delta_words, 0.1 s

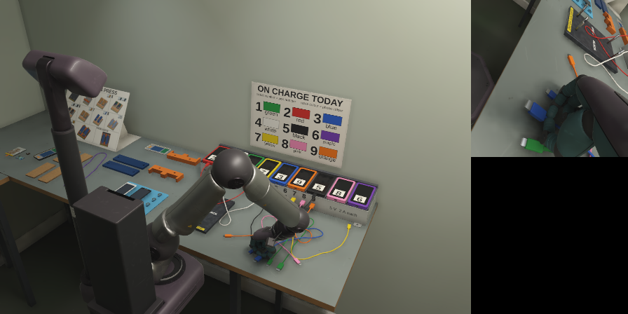R 91 985 1043, 0 100 0, -78 0 63, 0, tips 18 39 107, 19 53 108, 6 44 66, -10 41 58, -21 41 53. Base. Camera 1802, 0 49 87, 100 0 0

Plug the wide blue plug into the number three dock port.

R up 17 away 2t504523483i505479483m500500498r500500499l500501498
